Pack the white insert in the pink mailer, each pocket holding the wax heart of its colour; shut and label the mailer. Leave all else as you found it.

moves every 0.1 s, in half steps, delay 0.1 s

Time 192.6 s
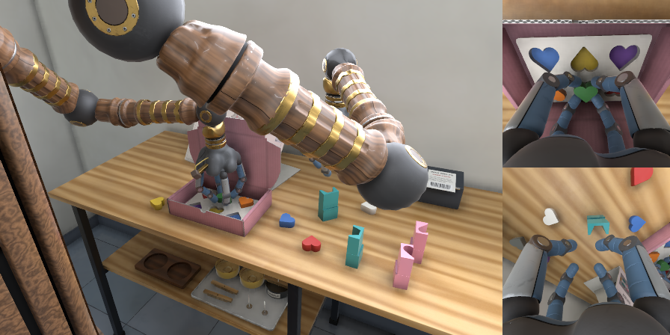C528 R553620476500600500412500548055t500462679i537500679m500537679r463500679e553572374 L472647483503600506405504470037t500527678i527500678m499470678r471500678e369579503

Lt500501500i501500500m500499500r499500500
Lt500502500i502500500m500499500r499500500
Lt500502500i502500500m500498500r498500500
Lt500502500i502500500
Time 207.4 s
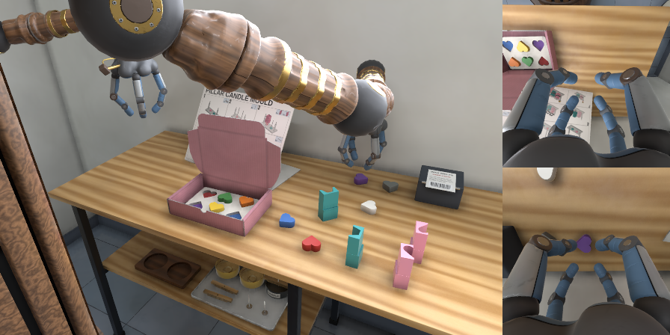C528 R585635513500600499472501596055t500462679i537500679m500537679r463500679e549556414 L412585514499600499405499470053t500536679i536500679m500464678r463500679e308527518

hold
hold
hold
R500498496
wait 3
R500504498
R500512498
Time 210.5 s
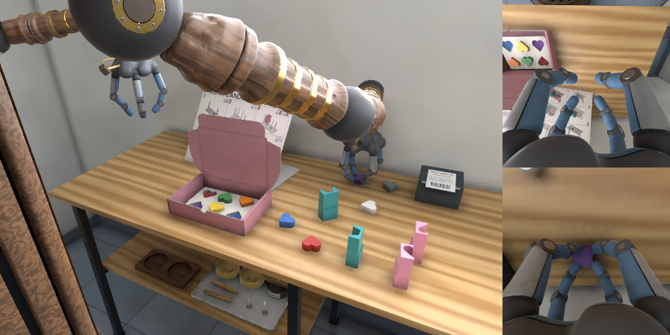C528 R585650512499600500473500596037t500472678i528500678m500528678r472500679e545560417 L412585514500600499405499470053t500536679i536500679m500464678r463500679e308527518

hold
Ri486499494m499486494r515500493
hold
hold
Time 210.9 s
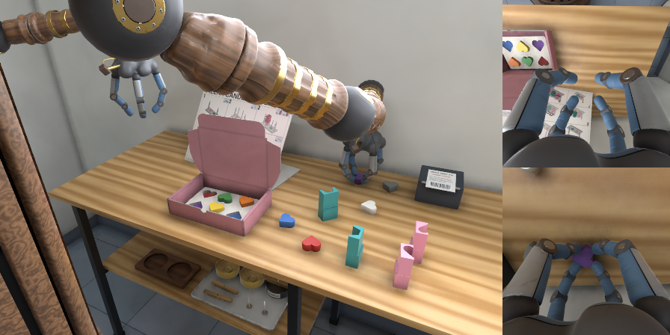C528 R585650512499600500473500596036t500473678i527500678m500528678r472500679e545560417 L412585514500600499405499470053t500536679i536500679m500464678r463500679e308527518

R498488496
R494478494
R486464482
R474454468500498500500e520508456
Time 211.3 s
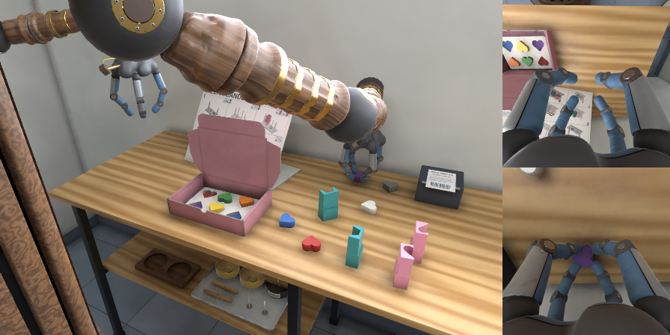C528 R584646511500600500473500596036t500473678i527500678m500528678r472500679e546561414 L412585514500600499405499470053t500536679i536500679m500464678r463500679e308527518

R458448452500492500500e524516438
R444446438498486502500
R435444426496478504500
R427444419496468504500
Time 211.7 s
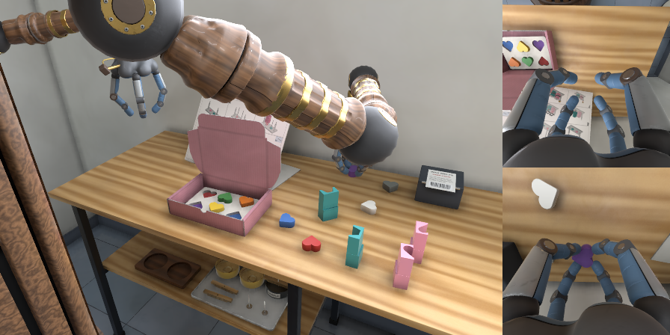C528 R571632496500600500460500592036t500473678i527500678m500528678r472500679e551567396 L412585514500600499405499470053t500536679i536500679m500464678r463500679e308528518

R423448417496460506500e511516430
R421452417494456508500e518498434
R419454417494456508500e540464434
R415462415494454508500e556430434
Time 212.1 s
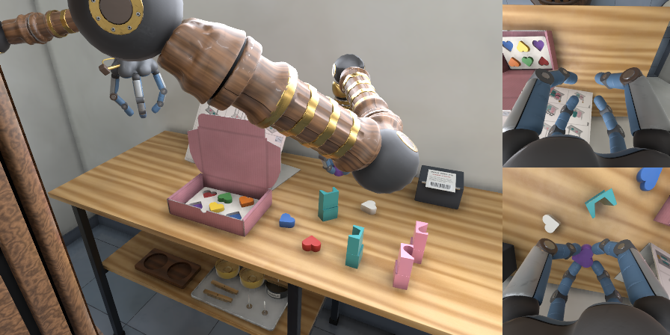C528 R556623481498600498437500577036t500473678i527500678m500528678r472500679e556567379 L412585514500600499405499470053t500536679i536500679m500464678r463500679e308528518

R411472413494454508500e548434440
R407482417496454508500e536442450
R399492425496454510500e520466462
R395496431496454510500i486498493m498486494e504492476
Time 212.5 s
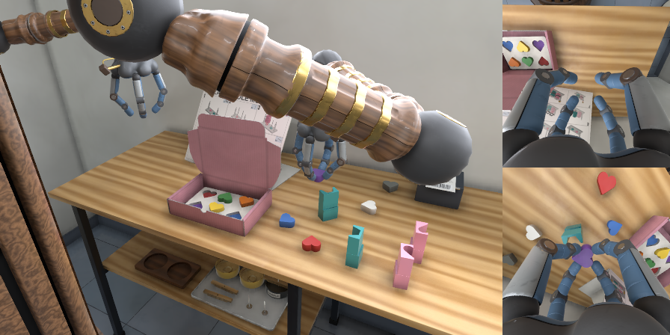C528 R536619464496600495414499551036t500473678i527500678m500528678r472500679e564555366 L412585514500600499405499470053t500536679i536500679m500464678r463500679e308527518

R388504443496454510500e496510494
R384508457496454510500e494512512
R380514477498452510500
R378516495498452510500
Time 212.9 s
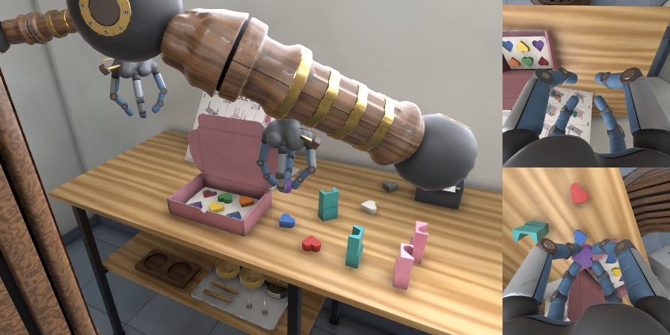C528 R511621454492599491402494519036t500472678i527500678m500528678r472500679e563558367 L412585514499600499405499470053t500536679i536500679m500464678r463500679e309527518

R380518515498454510500
R382520529500454510500
R384522539500458510500
R388522545502462510500
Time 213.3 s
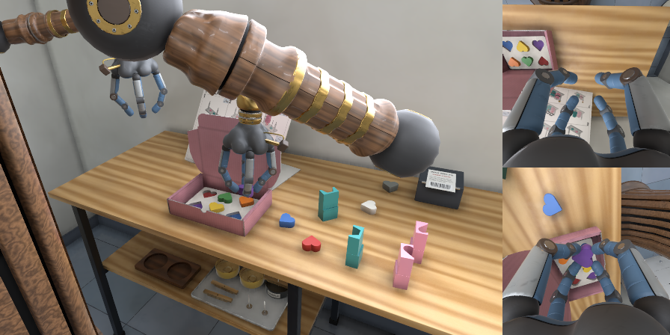C528 R482626461489598486403487481036t500472678i527500678m500528678r472500679e557562387 L412585514499600499405499470053t500536679i536500679m500464678r463500679e309527518

R390520551502472508500
R392520555502482506500
R400520553502490504500
R412516547e445512580
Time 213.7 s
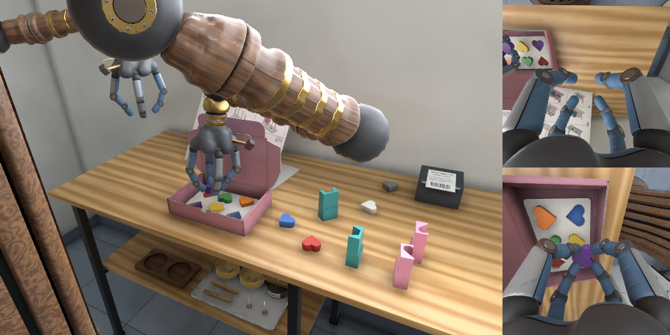C528 R459631473488598485406483469036t500472678i527500678m500528678r472500679e545567409 L411585514499600499405499470053t500536679i536500679m500464678r463500679e309527518

R434512536
R458508524
R482502512
hold
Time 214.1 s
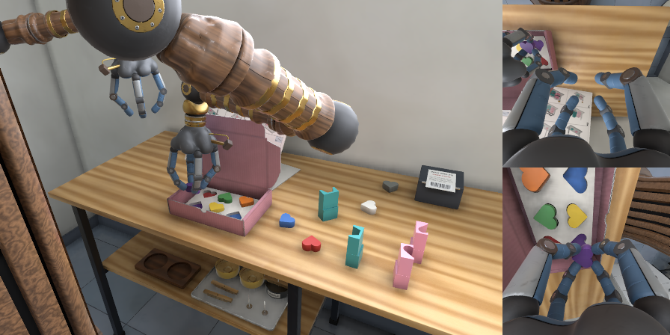C528 R451632477488598485406484469036t500472678i527500678m500528678r472500679e538568419 L411585514500600499405499470053t500536679i536500679m500464678r463500679e309527518

hold
hold
hold
hold
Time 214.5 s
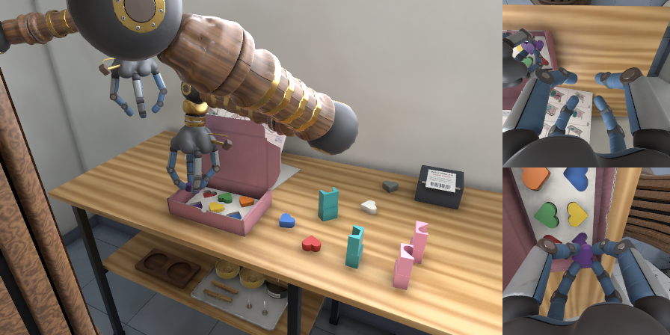C528 R451632477487598486406483469036t500472678i527500678m500528678r472500679e538568418 L411585514500600499405499470053t500536679i536500679m500464678r463500679e309527518

hold
hold
R502500496i487497494m497486494
hold
hold
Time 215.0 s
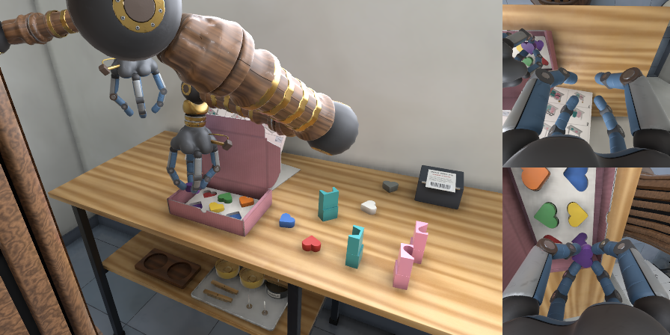C528 R451632477487598486406483469036t500472678i527500678m500528679r472500679e538568418 L411585514500600499405499470053t500536679i536500679m500464678r463500679e309527518

R502506498
R502514498
R502526498500500498500
R502536498
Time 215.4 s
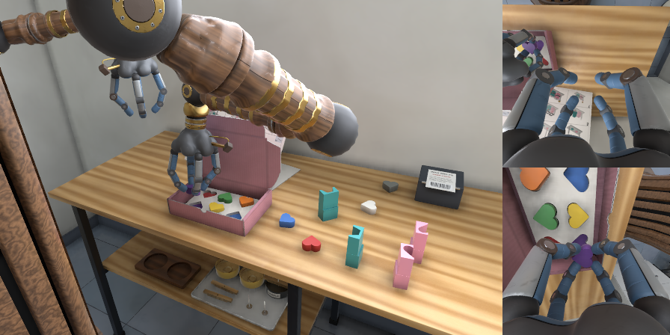C528 R452637477488598486406484469036t500472678i527500678m500528679r472499679e538569418 L411585514500600499405499470053t500536679i536500679m500464678r463500679e309527518

R502540498
R502536498
R502528498
R500520498m498487494r516501492
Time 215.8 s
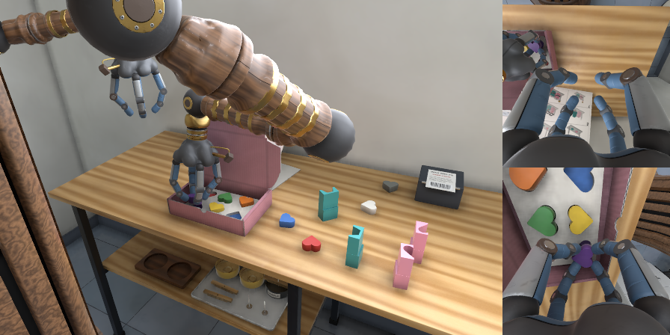C528 R452644478488598485406484469036t500472678i527500678m500528679r472499679e536572416 L411585514500600499405499470053t500536679i536500679m500464678r463500679e309527518

R500510496
R500504496500498500500
hold
Rt500507497i490498495m498490495r512501494
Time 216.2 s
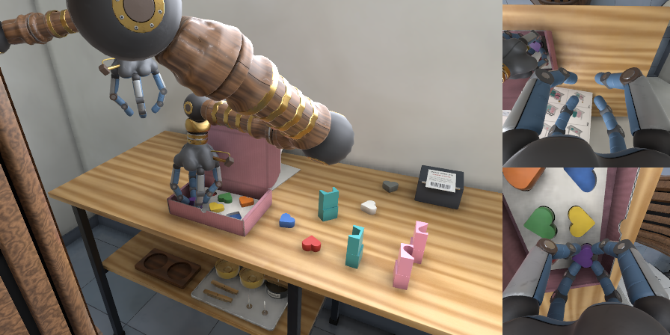C528 R452646477488598485406484469036t500472678i527500678m500528679r472500679e536572416 L411585514500600499405499470053t500536679i536500679m500464678r463500679e309527518

Rt500502499i497499498m499496498r504500498
Rt500499500i501500500m500501500r499500500
Rt500499500i501500500m500501500r499500500
Rt500499500i502500500m500502500r499500500
Rt500498500i502500500m500502500r498500500
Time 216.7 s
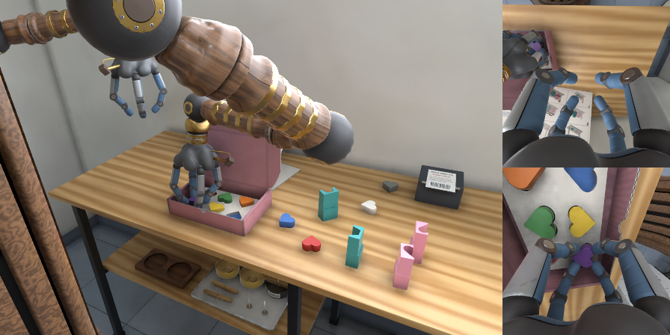C528 R452646477488598485406484469040t500470679i529500679m500529679r469499679e536572416 L411585514500600499405499470053t500536679i536500679m500464678r463500679e309527518

Rt500497500i503500500m500503500r498500500
Rt500498500
Ri502500500m500502500
hold
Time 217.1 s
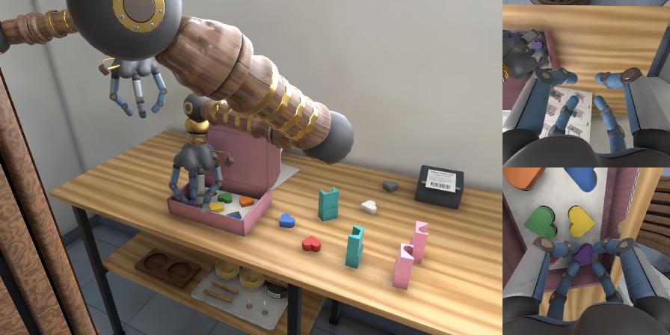C528 R452646477488598485406484469046t500467679i533500679m500533679r467500679e536572416 L411585514500600499405499470053t500536679i536500679m500464678r463500679e309527518

Rt500499500r499501500
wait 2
R500490498
R502478496
R510464492500502500500
R524454486502504498500t500497500i503500500m500503500r497500499
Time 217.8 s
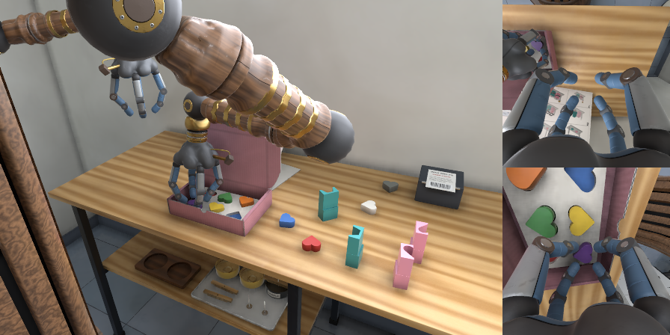C528 R452643477488598485406484469047t500467679i533500679m500533679r467500679e537571416 L411585514500600499405499470053t500536679i536500679m500464678r463500679e309527518

R546454476504508498500t500496500i505500500m500505500r496500499e538478470
R568460465504514496500t500496500r496500500
R586470453506522494500
R598480447508526494500
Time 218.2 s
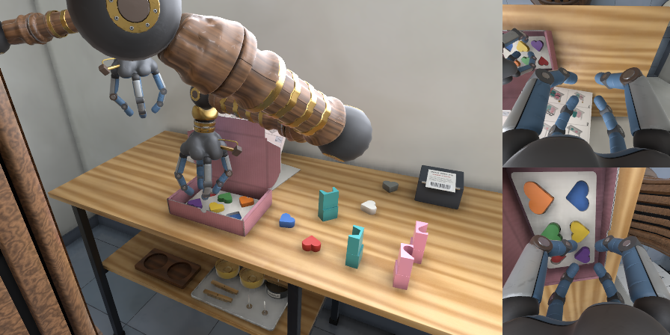C528 R464633472490599490404487476055t500463679i537500679m500537679r463500679e547568403 L411585514500600499405499470053t500536679i536500679m500464678r463500679e309527518

R604486443508530494500
R604490443508532494500
R604494445510534494500
R604500451510532494500
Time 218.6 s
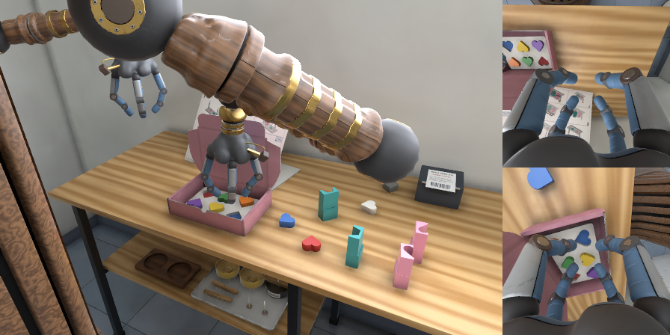C528 R486631460492600500400492499056t500462679i537500679m500538679r463500679e557566375 L412585514500600499405499470053t500536679i536500679m500464678r463500679e308528518

R606508461510530494500
R606512473508528496500
R598516489506520498500
R584516501504512498500
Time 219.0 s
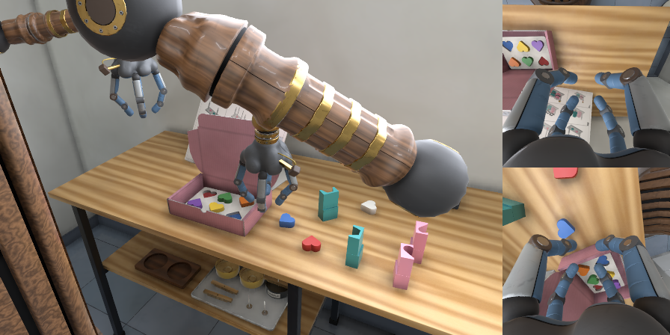C528 R510633454496600508402494520056t500462679i538500679m500538679r463500679e559563353 L412585514500600499405499470053t500536679i536500679m500464678r463500679e308528518

R560512508502508498500
R536508510
R516502506
R504498500
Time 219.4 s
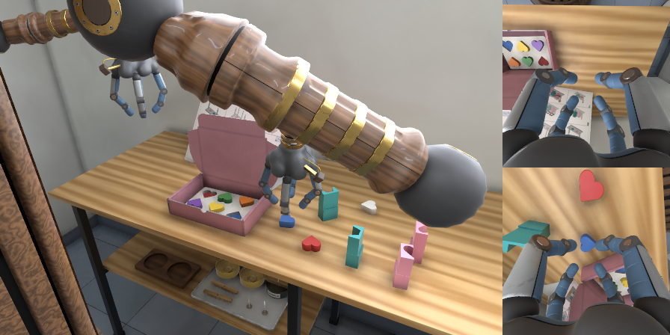C528 R522635456496599510403494525056t500462679i538500679m500538679r463500679e560562351 L412585514499600499405499470053t500536679i536500679m500464678r463500679e309527518

hold
hold
hold
hold
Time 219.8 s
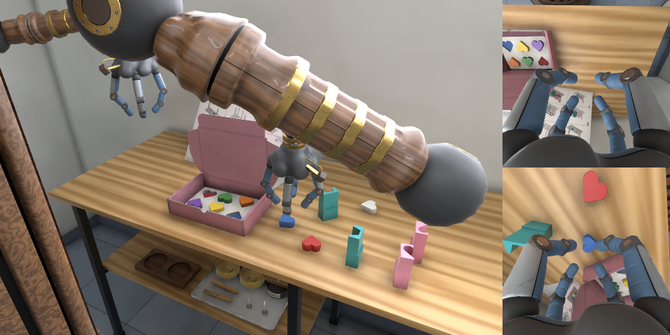C528 R522635456497599510403494525056t500462679i538500679m500538679r463500679e560562351 L412585514499600499405499470053t500536679i536500679m500464678r463500679e309527518

hold
R498500500
R496500500
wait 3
R498504498
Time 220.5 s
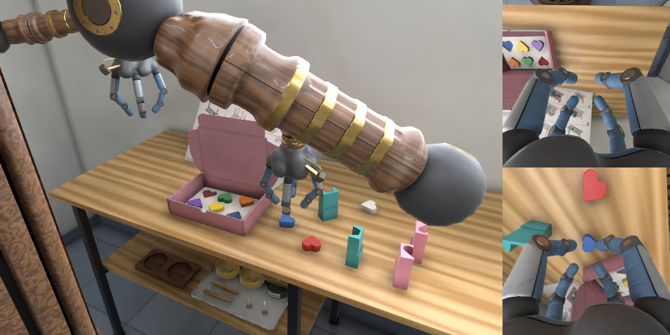C528 R522636456497599510403494525056t500462679i538500679m500538679r463500679e560562351 L412585514499600499405499470053t500536679i536500679m500464678r463500679e309527518

R498512498
R496524500
R494532500500502500500
R494540500
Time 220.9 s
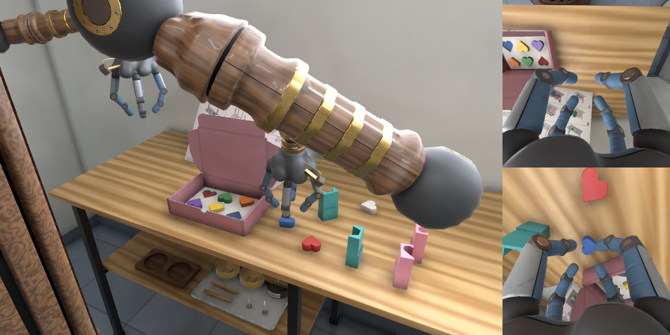C528 R521642456497599510403494525056t500462679i538500679m500538679r463500679e558564351 L412585514499600499405499470053t500536679i536500679m500464678r463500679e309527518

R496542502502502500500
R496534500
R498524500
R498514500
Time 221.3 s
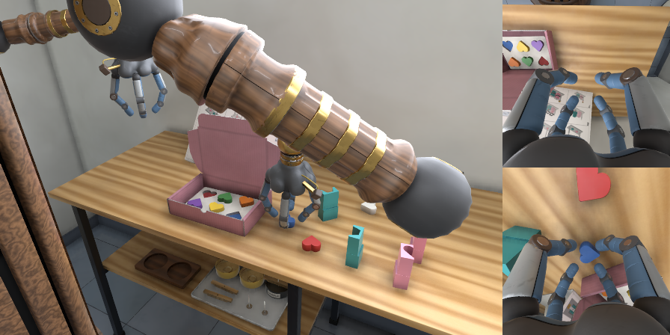C528 R520648456497599510404494526056t500462679i538500679m500538679r463500679e556567351 L412585514499600499405499470053t500536679i536500679m500464678r463500679e309527518

R498508500
hold
hold
Rt500503500i498500500m500497500r503500500
Rt500505500i496500500m500495500r505500500
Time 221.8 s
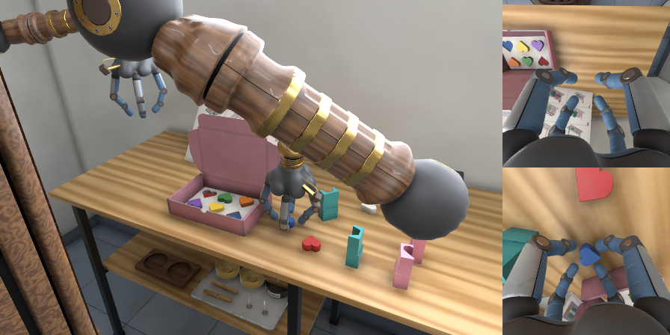C528 R520650457497599510404494526055t500463679i537500679m500537679r463500679e556568351 L412585514499600499405499470053t500536679i536500679m500464678r463500679e309527518

Rt500505500i496500500m500495500r505500500
Rt500505500i496500500m500495500r505500500
Rt500505500i496500500m500495500r505500500
Rt500505500i496500500m500495500r505500500
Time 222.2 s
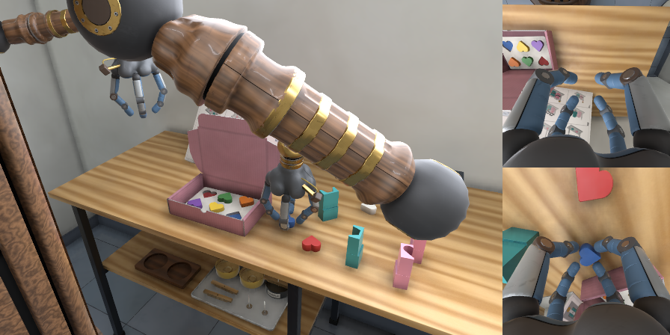C528 R520650457497599510404494526044t500469679i533500679m500532679r468500679e556568351 L412585514499600499405499470053t500536679i536500679m500464678r463500679e309527518

Rt500505500i495500500m500495500r505500500
Rt500501500i495500500m500499500r505500500
Rt500502499i498500499m500497499r503500499
R498500498t500506497i493500496m500491496r508500496
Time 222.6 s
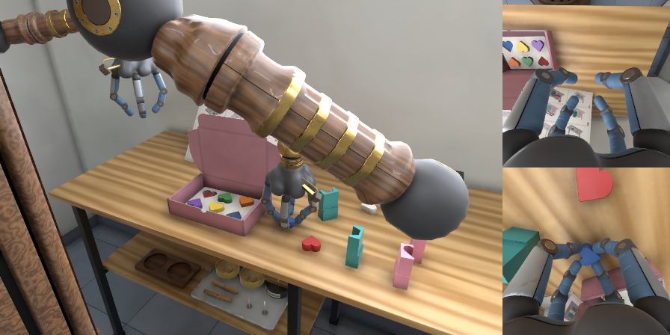C528 R520649457497599510404494526038t500472679i530500679m500529680r472500680e556568351 L412585514499600499405499470053t500536679i536500679m500464678r463500679e309527518

Rt500510495i487500494m500485493r513500493
Rt500511495i486500493m500484492r515500492
Rr514500493
hold
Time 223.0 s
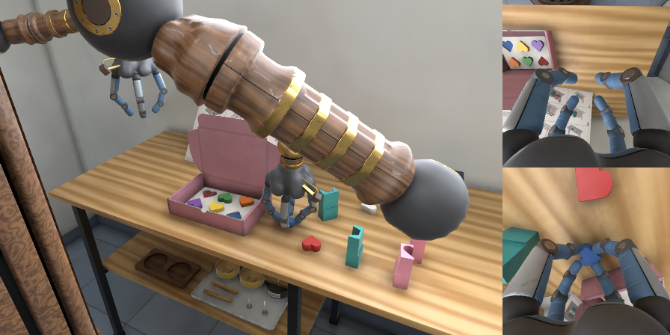C528 R520650457497599510404494526035t500473678i529500678m500528679r474500678e556568351 L412585514499600499405499470053t500536679i536500679m500464678r463500679e309527518

Rt500508496i488500495m500487494r511501495
Rt500506497i491500496m500489495r509501496
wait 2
R498490498
R498480498
R492466496498508500500
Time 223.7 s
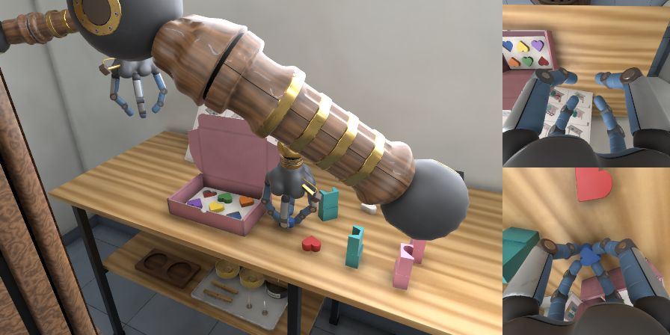C528 R520648457497599510404494526036t500473679i529500678m500528679r474500678e556567351 L412585514499600499405499470053t500536679i536500679m500464678r463500679e309527518

R484456494496516502500
R476454494494530502500
R472458494492544502500t500508496i488500495m501487494r511502495
R472464496490554502500t500509496i487500494m501486493r512502494
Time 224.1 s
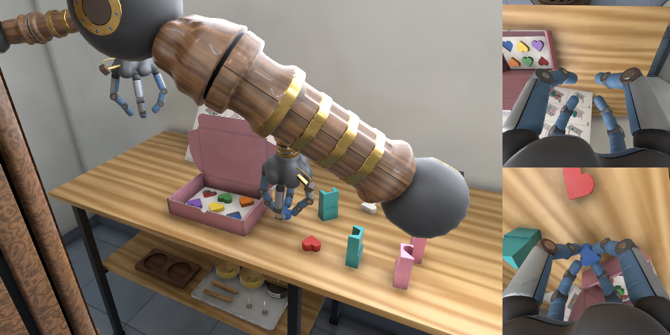C528 R516639455497600508410494543036t500473678i529500678m500528679r474500678e555570353 L412585514499600499405499470053t500536679i536500679m500464678r463500679e309527518

R476472498490560502500t500510496i486500494m500485493r513502494
R476476498490562502500e476534532
R474478498490562500500e502502540
R474478498488562500500i486500493e528468550
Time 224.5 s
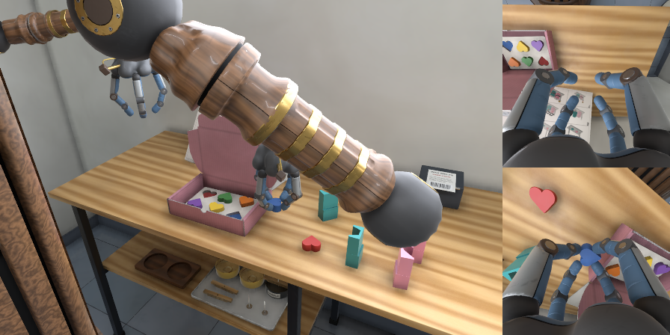C528 R511633455498600501438497578035t500473679i529500678m500528679r474500678e551575359 L412585514499600499405499470053t500536679i536500679m500464678r463500679e309528518

R474480498488562498500e538450554
R474482500490562498500e538444556
R472484500490562496500e532448554
R470486500490562496500e522460554
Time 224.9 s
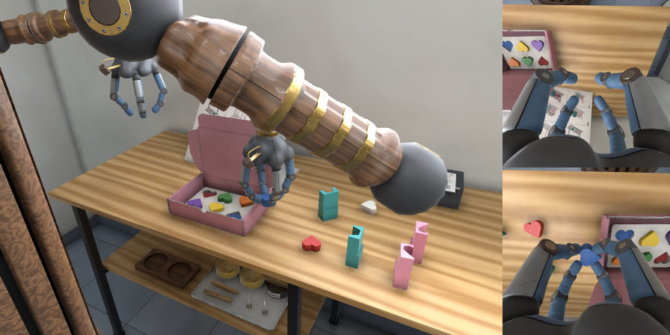C528 R505629455499600494480505598035t500473679i529500678m500528679r474500678e559564370 L412585514499600499405499470053t500536679i536500679m500464678r463500679e309527518

R470488502490562496500e512472552
R470492502490562494500e510472552
R470494504490562492500e510468554
R470496504492562492500e504472554
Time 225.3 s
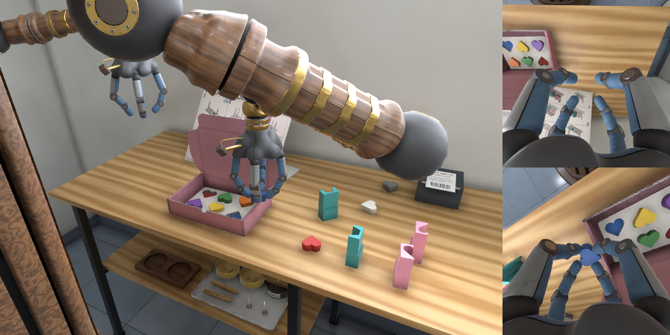C528 R499627455499599487528513595035t500473679i529500678m500528679r474500678e561557382 L412585514499600499405499470053t500536679i536500679m500464678r463500679e309527518

R470498506492562490500e504472554
R472500506490562488500e498482552
R470502506490562488500e494482554
R470504508492560488500e488494548
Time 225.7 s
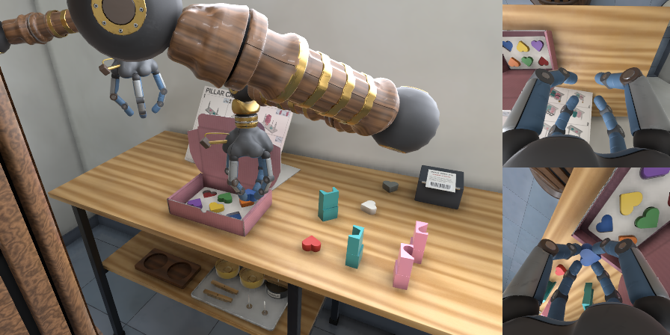C528 R492627456500598480569514571035t500473679i529500678m500528679r474500678e561553394 L412585514499600499405499470053t500536679i536500679m500464678r463500679e309527518

R470508512492556488500e480512542
R466514516494546490500e478510546
R466516520496534492500e482492554
R472514518498520494500e484494544
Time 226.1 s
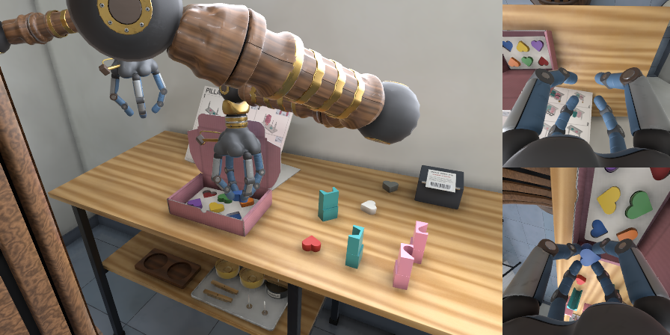C528 R485630460500597475592510539035t500473679i529500678m500528679r474500678e556553404 L412585514499600499405499470053t500536679i536500679m500464678r463500679e309527518

R480512514500510498500e486504526
R488506506t500508496i489499495m501487494r511502495
Rt500506497i491499496m501489495r508502496
hold
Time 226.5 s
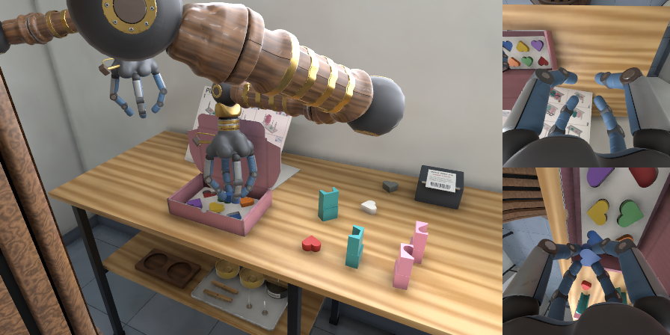C528 R481632462500596474594509532035t500473679i529500678m500528679r474500678e555554407 L411585514500600499405499470053t500536679i536500679m500464678r463500679e309527518

Ri490500496
hold
hold
hold
hold
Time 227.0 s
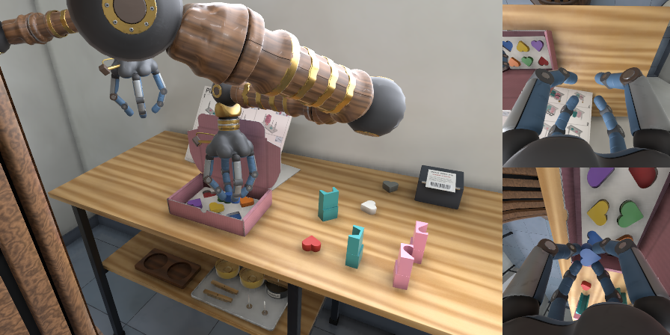C528 R482632462500597474594509532036t500473679i530500678m501528679r474500678e555554407 L411585514500600499405499470053t500536679i536500679m500464678r463500679e309528518

R502498498
hold
R502500498
R502500498500500498500
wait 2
R498506496
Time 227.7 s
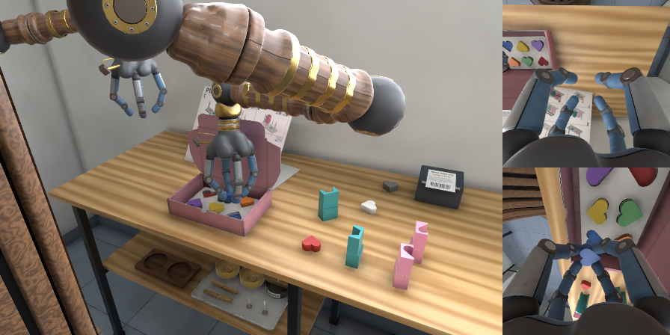C528 R482632462501597474594508532036t500473679i530500678m501528679r474500678e555554407 L411585514500600499405499470053t500536679i536500679m500464678r463500679e309528518

R498514496502502498500
R498526498504502496500
R498536498506502496500
R498540498
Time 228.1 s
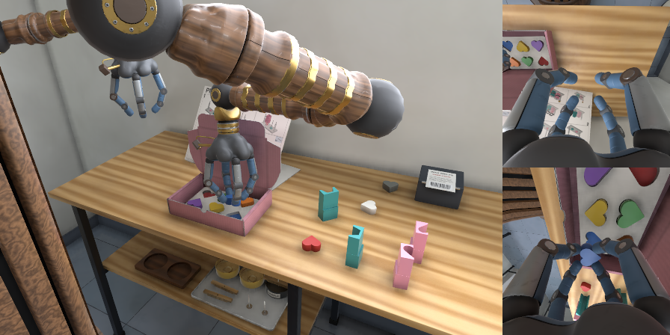C528 R482638462502597476595505531036t500473679i530500678m501528679r474500678e553556407 L411585514500600499405499470053t500536679i536500679m500464678r463500679e309528518

R500536498504502498500
R500528498t501506497i489501496m499488495
R500520498e498502502
R500512498
